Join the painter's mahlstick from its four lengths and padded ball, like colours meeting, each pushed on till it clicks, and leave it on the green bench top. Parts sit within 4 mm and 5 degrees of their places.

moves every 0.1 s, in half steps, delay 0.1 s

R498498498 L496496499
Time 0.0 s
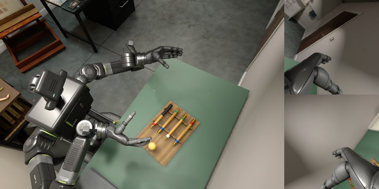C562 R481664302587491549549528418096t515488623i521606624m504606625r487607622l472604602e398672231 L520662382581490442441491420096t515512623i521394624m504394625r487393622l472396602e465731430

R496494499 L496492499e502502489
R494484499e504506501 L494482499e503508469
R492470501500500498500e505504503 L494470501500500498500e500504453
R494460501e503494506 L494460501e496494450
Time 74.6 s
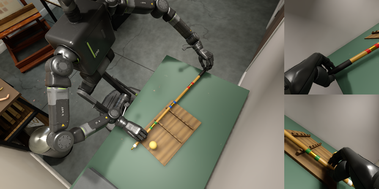C562 R476756317547585476570448451011t514530624i522557626m503555625r487553621l472551609e387685296 L582756429517585450442550565014t512467623i522436627m503438626r489453617l472445610e508681496

R491498497
R487498492
R486498490
R488498490
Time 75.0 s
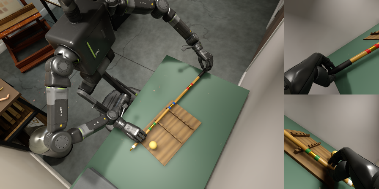C562 R473756315547585478570448452011t515531624i522557626m503555625r487553621l472551609e384683295 L581756427516585449443550565014t512467623i522436627m503438626r489453617l472445610e508681495

R490498491
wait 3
R496498499t501523492i498487495m501494497r501498499
Rt499500500i500499500m500499500r500499500
R496496499t500499500i500501500m500501500r500501500l500501500
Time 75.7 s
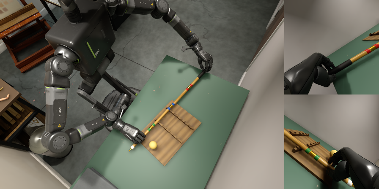C562 R472756314548585478571448452012t516530624i522558626m504556626r487553621l472551609e383682295 L580756426515584449443550565014t513467623i522436627m503438626r489453617l472445610e508681495

R496496501t500499500i500501500m500501500r500502500l500502500
R496496501t500499499i500502499m500502499r500503500l500503500
R496496501t499498499i500502499m500503499r500503500l500504500
R494488503t499494499i500509499m500510499r500511500l500509500
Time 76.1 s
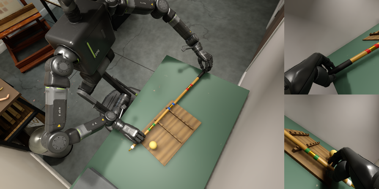C562 R472756314547585478571448452017t516527624i522560626m503558625r487556621l472554609e382682295 L581756426515584449443550565014t513467623i522436627m503438626r489453617l472445610e508681495

R491480506498500502500t499491500i499513500m500514500r500511500l500519500
R493474507495500507500t499488500i499516500m500516500r501514500l500519500
R499470506490502512500t500486501i499516500m500517501r501516500l500521500e509488492
R509474507485504519500t500484500i499516499m501518500r500520500l501518500e526496496
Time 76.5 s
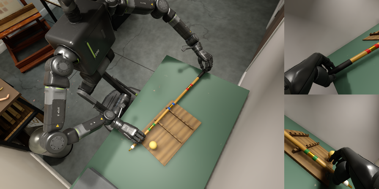C562 R470752315545586476572449453043t515517624i522575626m503574625r488570622l472573610e382680294 L581756426515584449443550565014t513467623i522436627m503438626r489453617l472445610e508681495

R519480505482504523500t500483500i500517500m501518500r500517501l501517498
R527484504480504528500i500513500m500514500r500517500l501511497
R529488503479506530500l500508497
R529490503477506532500m500503500
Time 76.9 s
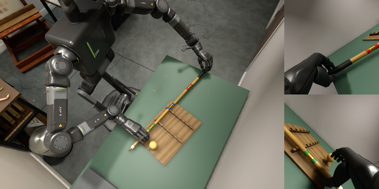C562 R474748315529588463579456457081t515499624i521595626m504594626r488593622l473592608e391682294 L581756426515584449443550565014t513467623i522436627m503438626r489453617l472445610e508681495

R529490501477506532500
R531490501477506530500
R531492501477504530500e572512517
R530494499477504532500 L498496500
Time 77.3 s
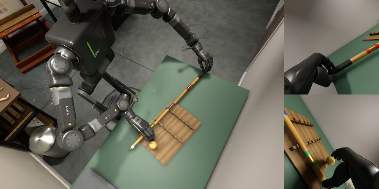C562 R480747315507585448586468459084t515498624i521596625m504596625r488596622l472597606e405685297 L581756426515584449443550565014t513467623i522436627m503438626r489453617l472445610e508681495

R530494497477506530500
R528496495477506530500
R530498495477506530500
R528500495478504528500
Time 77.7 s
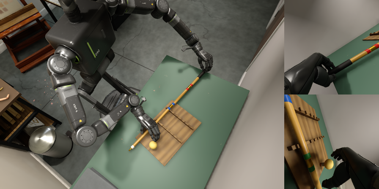C562 R485746314487574434590481460084t515498624i521596625m504596625r488596622l472597606e418688303 L581756426515584449443550565014t513467623i522436627m503438626r489453617l472445610e508681496

R526500496480504526500
R521500494482504525500
R521498494482504523500
R517500495485504521500
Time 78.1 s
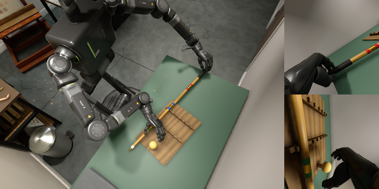C562 R490745312471560426591493459084t515498624i521596625m504596625r488596622l472597606e429689309 L581756426515584449443550565014t513467623i522436627m503438626r489453617l472445610e508681496

R514500498488502516500e534496521
R510498498491502510500
R506498499495500505500
R500500498498500502500
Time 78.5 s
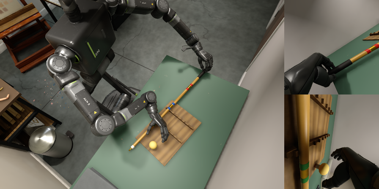C562 R493745312464550422591499458084t515498624i521596625m504596625r488596622l472597606e434688312 L581756426515584449443550565014t513467623i522436627m503438626r489453617l472445610e508681496

R498498498
hold
R498498498500500500500
hold
R498498500e492512503
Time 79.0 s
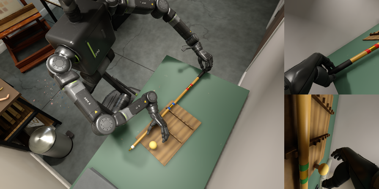C562 R494745311464550421591500458084t515498624i521596625m504596625r488596622l472597606e434688312 L581756426515584449443550565014t513467623i522436627m503438626r489453617l472445610e508681496

Re479532509
Re466548516
Re463552520
Re464554526
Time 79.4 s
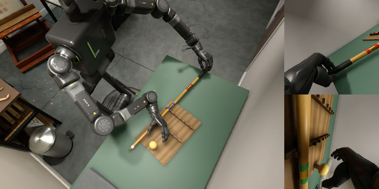C562 R494745312464550421591500458084t515498624i521596625m504596625r488596622l472597606e428697315 L581756426515584449443550565014t513467623i522436627m503438626r489453617l472445610e508681496

Re464552530
Re467550536
Re468548540
Re469548544
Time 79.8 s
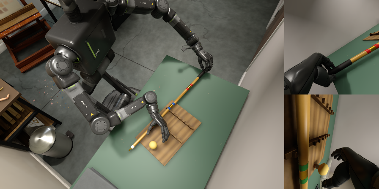C562 R494745312463550422591500458084t515498624i521596625m504596625r488596622l472597606e421707322 L581756426515584449443550565014t513467623i522436627m503438626r489453617l472445610e508681496

Re471546547
Re472544553
Re475542559
Re478538562
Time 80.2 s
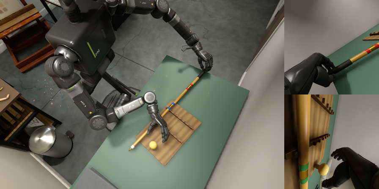C562 R493745312463550422591500458084t515498624i521596625m504596625r488596622l472597606e415716333 L581756426515584449443550565014t513467623i522436627m503438626r489453617l472445610e508681496

Re485526547
hold
hold
R498500498
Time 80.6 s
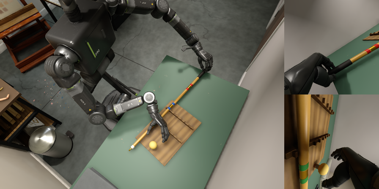C562 R493745312464550421591500458084t515498624i521596625m504596625r488596622l472597606e413720339 L581756426515584449443550565014t513467623i522436627m503438626r489453617l472445610e508681495

hold
hold
R495500495t500506500i500495500m500495500r500495500l500496502
R492504487
R488512478t500506500i500495500m500495500r500495500l500496502
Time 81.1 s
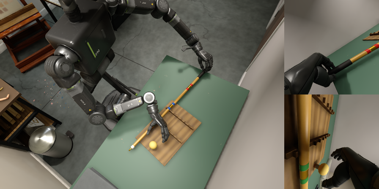C562 R493746310464550421591500458076t515502624i521592625m504592625r488592622l472594608e413719338 L581756426515584449443550565014t513467623i522436627m503438626r489453617l472445610e508681495

R485516470t500506500i500495500m500495500r500495500l500496501
R482518466t500506500i500495500m500495500r500495500l500496501
R483518468t500506500i500495500m500495500r500495500l500495501
R486514476t500505500i500495500m500495500r500495500l500498500
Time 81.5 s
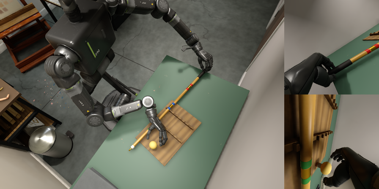C562 R490750304464550421591500458063t515508624i521586625m504586625r488587622l473585610e409719335 L581756426515584449443550565014t513467623i522436627m503438626r489453617l472445610e508681496

R491508483t500505500i500495500m500495500r500495500l500501499
R494504491t500504500i500495500m500495500r500495500l499503498
Rt500504500i500495500m500495500r500495500l499504498
Rt500504500i500495500m500495500r500495500l499504498
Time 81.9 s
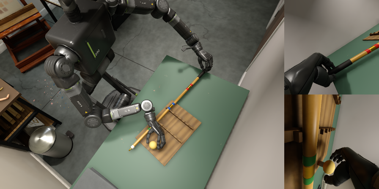C562 R489751302464550421591500458053t515513624i521581625m504581626r488581622l473582611e408719335 L581756426515584449443550565014t513467623i522436627m503438626r489453617l472445610e508681496

R498498498t500504500i500495500m500495500r500495500l499508498
Rt500504500i500495500m500495500r500495500
Rt500504500i500495500m500495500r500495500
Rt500504500i500495500m500495500r500495500
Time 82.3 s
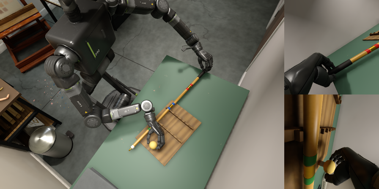C562 R489751302464550421591500458042t515517624i521574626m504574626r488574622l472590609e408719335 L581756426515584449443550565014t513467623i522436627m503438626r489453617l472445610e508681495

Rt500499500i500500499m500495500r500495500
Rt500503500i500498500m500499500r500495500
Rt501512498i500494499m500498499
Rt501520496i499490498m500497498
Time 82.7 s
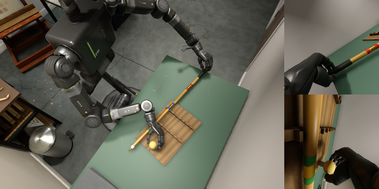C562 R489751302464550421591500458041t515518624i521573626m504572626r488568622l472590609e408719335 L581756426515584449443550565014t513467623i522436627m503438626r489453617l472445610e508681495

Rt501521496i499489498m500495498l500499500
Ri499488497m500493498r500499500
Rt502519496
Rl500498500
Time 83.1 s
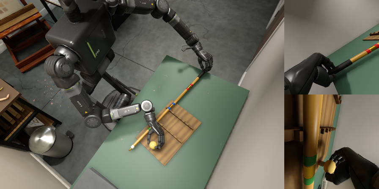C562 R489751302464550421591500458038t515520624i521573625m504572625r488567622l472589609e408719335 L581756426515584449443550565014t513467623i522436627m503438626r489453617l472445610e508681495

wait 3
Rl500499500
R496498499
hold
Rl500499500
hold
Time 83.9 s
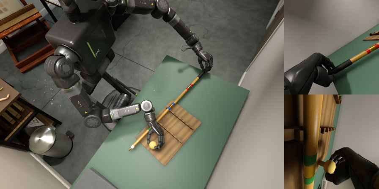C562 R489751302464550421591500458038t515520624i521573625m504572625r488567622l473585609e408719334 L581756426515584449443550565014t513467623i522436627m503438626r489453617l472445610e508681495

hold
Rt501519496i500489498r499494499l500499500
Rr499492497
Rr499492497
Rr500492497
Rr501492497
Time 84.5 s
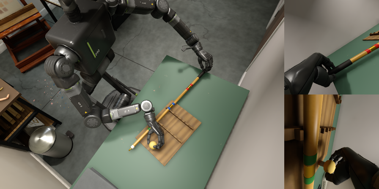C562 R489751302464550421591500458038t515520624i522573625m504572625r487559619l472584609e407719334 L581756426515584449443550565014t513467623i522436627m503438626r489453617l472445610e508681495

Rr501493496
Rr501493496
hold
hold
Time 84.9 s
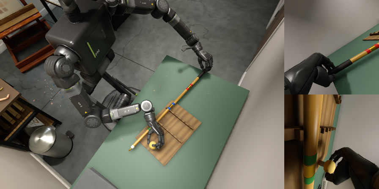C562 R489751302464550421591500458038t515520624i522573625m504572625r488549614l472584609e407719334 L581756426515584449443550565014t513467623i522436627m503438626r489453617l472445610e508681495

R498492498
R498484498
R498470498
R496460499502502498500
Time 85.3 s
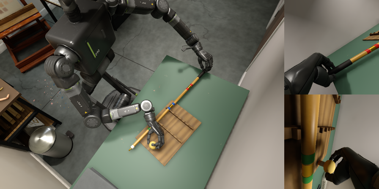C562 R489749302464550421591500458038t515520624i522573625m504572625r488548614l472584609e407719334 L581756426515584449443550565014t513467623i522436627m503438626r489453617l472445610e508681496

R491458495505502495500
R484462490511502492500
R475478486518504489500
R467492481524506484500
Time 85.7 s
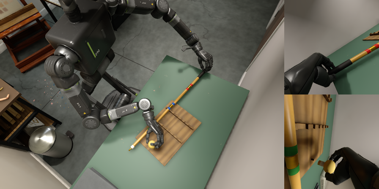C562 R486741300465558426590498456038t515520624i522573625m504572625r488548614l472584609e404718331 L581756426515584449443550565014t513467623i522436627m503438626r489453617l472445610e508681496

R460502478529506481500
R457506475531508479500
R457510475531508479500e442494481
R458510477531508479500
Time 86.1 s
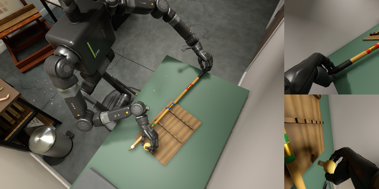C562 R480743297470574440588496452038t515520624i522573625m504572625r488548614l472584609e393718329 L581756426515584449443550565014t513467623i522436627m503438626r489453617l472445610e508681496

R458508477531506477500
R457510475531506477500
R455510475531508479500
R455510475531508479500
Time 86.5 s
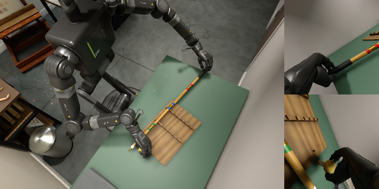C562 R470747292482591462584494446038t515520624i522573625m504572625r488548614l472584609e381716326 L581756426515584449443550565014t513467623i522436627m503438626r489453617l472445610e508681495

R457510475531506479500
R457512475531506479500
R458512477531508479500
R456512477531508479500
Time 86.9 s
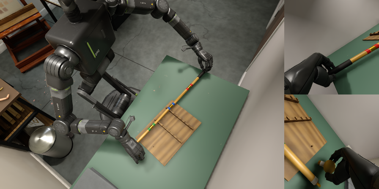C562 R463749288494598482581494441038t515520624i522573625m504572625r488548614l472584609e368712326 L581756426515584449443550565014t513467623i522436627m503438626r489453617l472445610e508681495

R456512477531506479500
R455512475531506477500
R458514477531508477500
R458514478531508479500
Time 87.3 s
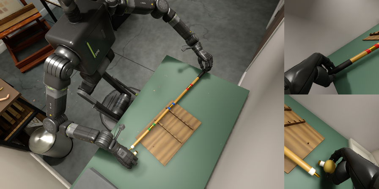C562 R454753284512599506576495435038t515520624i522573625m504572625r488548614l472584609e357708326 L581756426515584449443550565014t513467623i522436627m503438626r489453617l472445610e508681495

R459512486529506481500
R462510492527506481500
R465510500526506484500
R466510503524506484500
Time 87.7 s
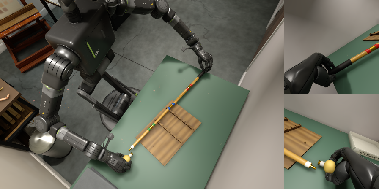C562 R448755282524594523573498432038t515520624i522573625m504572625r488548614l472584609e350703326 L580756426515584449443550565014t513467623i522436627m503438626r489453617l472445610e508681495

R471506507520504487500
R477504506516502489500e481488505
R485502505511502492500e488492502
R490502502507502495500
